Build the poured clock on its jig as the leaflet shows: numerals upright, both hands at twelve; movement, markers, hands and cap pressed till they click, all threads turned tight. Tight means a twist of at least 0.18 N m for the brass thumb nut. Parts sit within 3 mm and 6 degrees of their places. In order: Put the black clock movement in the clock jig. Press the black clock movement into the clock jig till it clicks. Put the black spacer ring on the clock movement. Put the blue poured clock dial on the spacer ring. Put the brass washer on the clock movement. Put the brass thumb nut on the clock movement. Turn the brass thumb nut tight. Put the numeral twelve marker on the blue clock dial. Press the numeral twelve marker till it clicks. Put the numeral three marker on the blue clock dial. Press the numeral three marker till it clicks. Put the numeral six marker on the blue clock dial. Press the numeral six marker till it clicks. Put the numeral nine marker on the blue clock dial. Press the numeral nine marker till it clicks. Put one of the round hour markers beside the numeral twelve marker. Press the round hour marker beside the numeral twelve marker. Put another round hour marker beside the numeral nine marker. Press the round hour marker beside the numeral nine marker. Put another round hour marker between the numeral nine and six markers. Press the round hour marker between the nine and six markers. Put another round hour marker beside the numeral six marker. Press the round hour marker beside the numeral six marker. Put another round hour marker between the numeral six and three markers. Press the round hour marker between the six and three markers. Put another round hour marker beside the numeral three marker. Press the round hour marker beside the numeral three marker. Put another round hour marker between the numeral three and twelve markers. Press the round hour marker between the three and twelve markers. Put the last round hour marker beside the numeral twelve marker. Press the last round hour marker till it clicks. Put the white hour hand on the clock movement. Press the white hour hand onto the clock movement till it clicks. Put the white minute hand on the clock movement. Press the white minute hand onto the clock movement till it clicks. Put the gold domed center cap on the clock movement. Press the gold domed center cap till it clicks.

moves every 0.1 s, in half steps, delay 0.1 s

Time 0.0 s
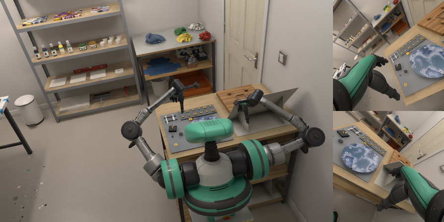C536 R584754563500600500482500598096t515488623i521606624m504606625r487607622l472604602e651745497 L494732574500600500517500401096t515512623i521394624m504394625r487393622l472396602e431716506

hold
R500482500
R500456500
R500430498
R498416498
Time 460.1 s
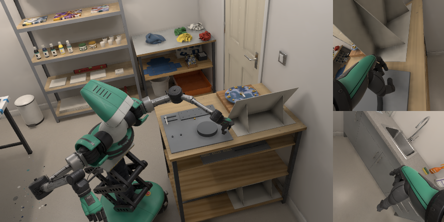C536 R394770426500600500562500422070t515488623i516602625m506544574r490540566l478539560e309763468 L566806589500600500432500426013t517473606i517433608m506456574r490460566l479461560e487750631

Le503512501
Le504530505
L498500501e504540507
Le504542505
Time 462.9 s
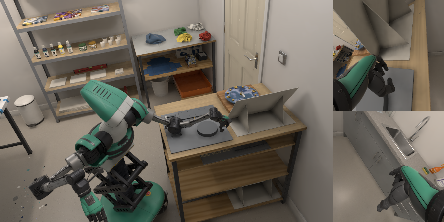C536 R394770426500600500562500422070t515488623i516602625m506544574r490540566l478539560e309763468 L562801592501600500435500424013t517473606i517433608m506456574r490460566l479461560e481797607

L459494516500462500500e467516401
L453498518503460501500e463510409
L444496523503460501500e466504423
L499500503500500500500
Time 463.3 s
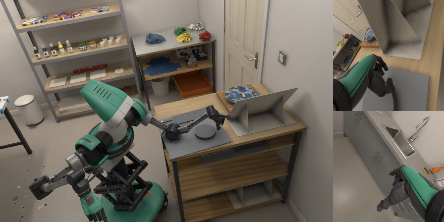C536 R394770426500600500562500422070t515488623i516602625m506544574r490540566l478539560e309763468 L557799595501600499448500414013t517473606i517433608m506456574r490460566l479461560e477800595

L499498503
hold
hold
hold
R499494503e495492504 L500496500
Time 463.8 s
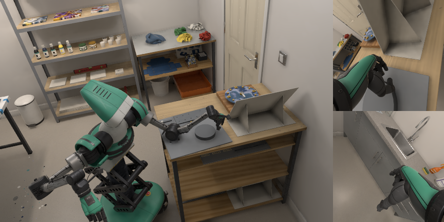C536 R394770426500600500562500421070t515488623i516602625m506544574r490540566l478539560e309763468 L556799595501600498448499414013t517473606i517433608m506456574r490460566l479461560e477800595

R499482503e490468508 L500482500e496480493
R497466503499500498500e483442512 L498462501e490458491
R496452501e481426513 L498446501499500498500e487440492
R494442500e486422509 L496440501e488432496
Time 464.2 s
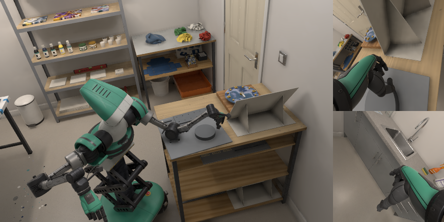C536 R394766426500600500562500422070t515488623i516602625m506544574r490540566l478539560e307758469 L557795595501600498448499414013t517473606i517433608m506456574r490460566l479461560e476796594

R498446501e489428506 L498448501e489436497
R502454499498500501500e491436505 L502456499e489440499
R502460499e491440505 L502462499e489444499
R502460499e493442504 L500462500e488446502
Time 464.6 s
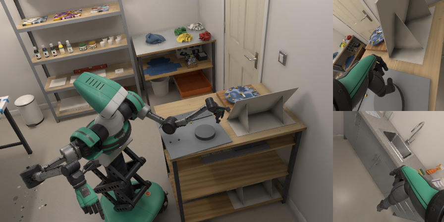C536 R394754426500600499562499422070t515488623i516602625m506544574r490540566l478539560e304739471 L556783595502600498448499414013t517473606i517433608m506456574r490460566l479461560e473779593

R500458500e494442502 L500460500e490444501
R500458500e494442502 L500460500e490444501
R500462500e495442504 L500462500e490444501
R502470499500500500500e493440504 L500470500e488448502
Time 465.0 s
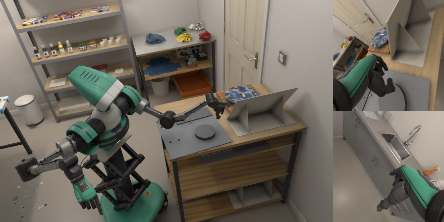C536 R394746426500600499562499422070t515488623i516602625m506544574r490540566l478539560e304730471 L556775595502600498448499414013t517473606i517433608m506456574r490460566l479461560e472770594

R503482497e494448506 L502484499e490462501
R501496497501500502500e497468505 L502498499501500502500
hold
hold
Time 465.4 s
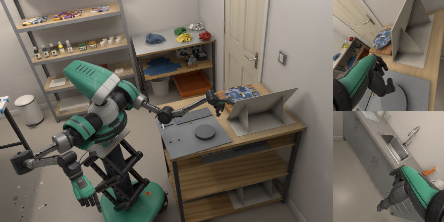C536 R394742426500600500562500422070t515488623i516602625m506544574r490540566l478539560e303720472 L556772595501600499448499414013t517473606i517433608m506456574r490460566l479461560e470762594

hold
hold
L477488499500504500500
L456478494500510500500
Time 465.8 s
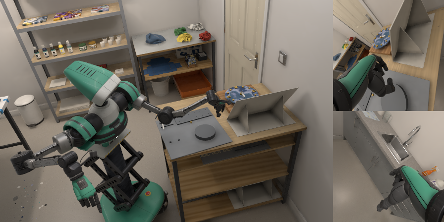C536 R394742426499600500562500422070t515488623i516602625m506544574r490540566l478539560e303720472 L556772595501600499448499414013t517473606i517433608m506456574r490460566l479461560e469764594

L442472490502514499500
L437470489502514499500
L444474491501512502500
L458480493501510502500e482512485
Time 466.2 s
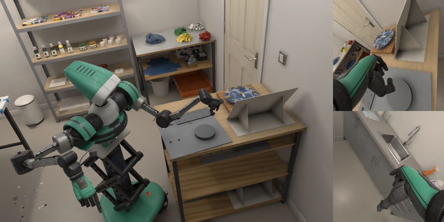C536 R394742426499600500562500422070t515488623i516602625m506544574r490540566l478539560e303720472 L544766593502600499441500420013t517473606i517433608m506456574r490460566l479461560e465771593

L477488495e488504483
hold
hold
hold
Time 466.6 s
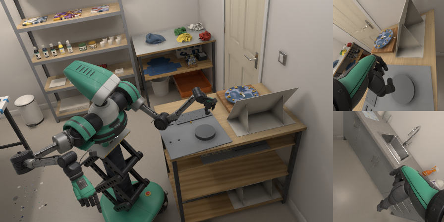C536 R394742426499600500562500422070t515488623i516602625m506544574r490540566l478539560e303720472 L540764593501600500438500422013t517473606i517433608m506456574r490460566l479461560e463772591

hold
hold
L499498503
hold
hold
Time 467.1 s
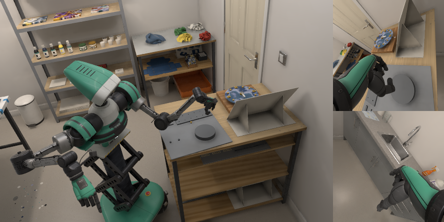C536 R394742426499600500562500422070t515488623i516602625m506544574r490540566l478539560e303720472 L540764593501600500438500422013t517473606i517433608m506456574r490460566l479461560e463772591

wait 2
L503496501500504500500
L506490500501510497500
L512482498503516495500e510498516
L515476495503524495500e513496525
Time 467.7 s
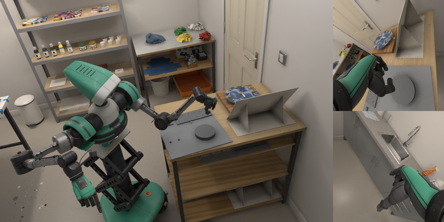C536 R394742426499600500562500422070t515488623i516602625m506544574r490540566l478539560e303720472 L541763593501600500436501424013t517473606i517433608m506456574r490460566l479461560e463772591

L519470494504530494500e516496528
L522464490508538491500e517494532
L523460486509544489500e519496538
L521454482511550488500e519492544
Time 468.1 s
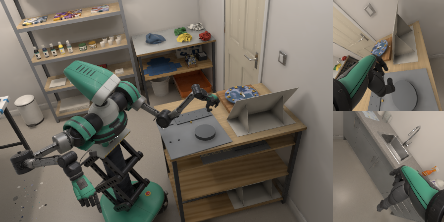C536 R394742426499600500562500422070t515488623i516602625m506544574r490540566l478539560e303720472 L545757592506600503421507439013t517473606i517433608m506456574r490460566l479461560e467771597

L518454479517556488500e521490550
L514454474521562489500e521488556
L506458468526566489500e521486563
L500464462528570490500e518482566
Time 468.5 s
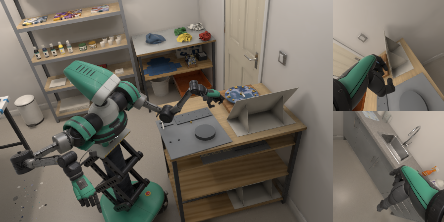C536 R394742426499600500562500422070t515488623i516602625m506544574r490540566l478539560e303720472 L549748587517598511405519476013t517473606i517433608m506456574r490460566l479461560e471768607

L492474458532574494500e515480571
L483486457536578494500e514478573
L473498458537580498500e509476577
L464514462538580500500e505472578
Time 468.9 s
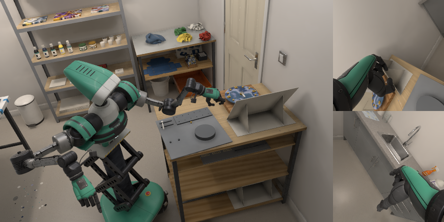C536 R394742426499600500562500422070t515488623i516602625m506544574r490540566l478539560e303720472 L548742579531592522408524531013t517473606i517433608m506456574r490460566l479461560e475764621

L455528467537578504500e501470580
L446546472537578509500e497468579
L439556482534576514500e493464578
L432564493532574519500e486464577
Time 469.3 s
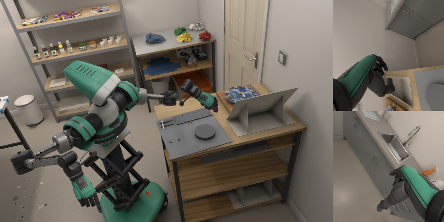C536 R394742426499600500562500422070t515488623i516602625m506544574r490540566l478539560e303720472 L540747572544586527440506580013t517473606i517433608m506456574r490460566l479461560e475758637

L425570504527570523500e482462573
L420570512522564527500e478462573
L417570522515558531500e476462567
L416564526509552533500e472464562
